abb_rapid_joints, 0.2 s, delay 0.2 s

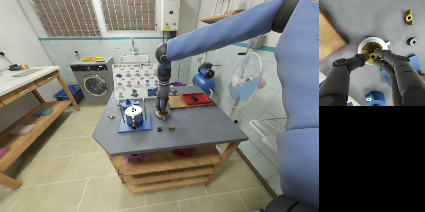R joints 127 32 -124 113 -66 23 25, 713 -164 65, 1 0 -100, -78 63 0, 9, tips 0 -17 176, 15 14 178, -15 14 178. Torso joints 495. Base. Head -12 36. Camera 142 -22 507, 79 -16 -59, -20 -98 0
MoveAbsJ [127.1,31.9,-124.5,112.6,-66.1,23.0,25.0], vmax, fine, tool0;
g_MoveTo 9.0;
Set_thumb [0.0,-17.1,176.4];
Set_index [15.2,14.5,177.8];
Set_middle [-15.2,14.4,177.9];
Set_torso [495.2];
Set_base [0.0,0.0,0.0];
Set_head [-11.5,35.5];

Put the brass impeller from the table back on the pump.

MoveAbsJ [131.2,31.0,-123.0,111.6,-68.2,27.9,24.7], vmax, fine, tool0;
g_MoveTo 0.0;
Set_thumb [0.0,-10.2,173.4];
Set_index [15.2,8.4,175.7];
Set_middle [-15.2,8.3,175.9];
Set_head [-11.4,35.5];
